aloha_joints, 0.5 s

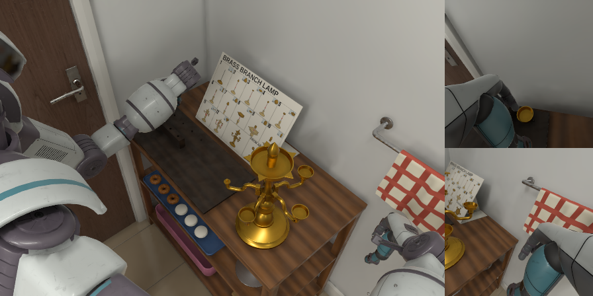R joints 76 77 -75 88 111 -44 -19, 671 -503 222, -9 24 -97, 93 37 1, 34, tips 21 20 153, 21 96 155, 9 54 93. L joints 38 11 -2 85 -32 -115 112, 683 448 87, 20 16 -97, 56 -83 -2, 39, tips 22 -17 153, 21 -99 154, 9 -55 93. Torso joints 538. Base. Camera 61 -608 1117, 44 51 -74, 76 -65 0
[0.672, 0.193, -0.027, 1.483, -0.564, -2.011, 1.956, 0.33, 0.022, -0.017, 0.153, 0.021, -0.099, 0.154, 0.009, -0.055, 0.093, 1.326, 1.337, -1.317, 1.539, 1.931, -0.770, -0.332, 0.29, 0.021, 0.020, 0.153, 0.021, 0.096, 0.155, 0.009, 0.054, 0.093, 0.538, 0.000, 0.000, 0.000]

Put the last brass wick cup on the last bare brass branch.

[0.669, 0.186, 0.051, 1.462, -0.607, -2.007, 1.972, 0.33, 0.022, -0.018, 0.153, 0.021, -0.099, 0.154, 0.009, -0.054, 0.092, 1.326, 1.337, -1.317, 1.538, 1.931, -0.770, -0.332, 0.29, 0.021, 0.021, 0.153, 0.021, 0.095, 0.155, 0.009, 0.055, 0.093, 0.538, 0.000, 0.000, 0.000]
